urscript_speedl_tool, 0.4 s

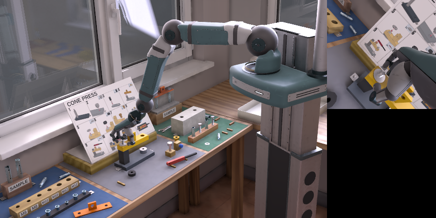R -231 961 1864, -3 100 -6, -88 0 48, 30, tips 16 16 107, 16 78 107, 7 44 73. Base. Camera 1070, -2 39 92, 100 5 0

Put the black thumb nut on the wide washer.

speedl(in_tool([0.004, -0.002, -0.046, 0.00, 0.00, 0.00]), a=5)
rq_move(176)
set_thumb([0.000, 0.000, 0.000])
set_index([0.000, 0.000, 0.000])
set_middle([0.000, 0.000, 0.000])
set_base([0.000, 0.000, 0.000])
